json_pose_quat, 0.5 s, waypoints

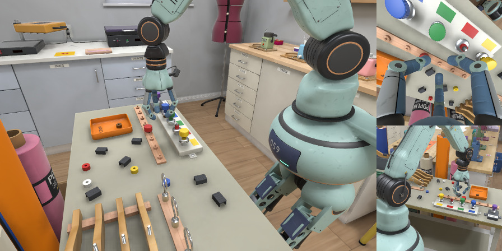R 426 -168 90, 0 0 -100, -12 99 0, 37, tips 0 -27 146, 23 13 146, -23 13 146. Base. Camera 507 478 412, -23 -84 -50, -96 26 1
{"arm": {"position": [0.426, -0.168, 0.090], "rotation": [0.001, -0.059, 0.998, 0.002], "gripper": 0.037, "thumb": [0.000, -0.027, 0.146], "index": [0.023, 0.013, 0.146], "middle": [-0.023, 0.013, 0.146]}, "base": [0.000, 0.000, 0.000]}

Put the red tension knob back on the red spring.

{"arm": {"position": [0.467, -0.193, 0.038], "rotation": [0.003, -0.165, 0.986, 0.000]}}
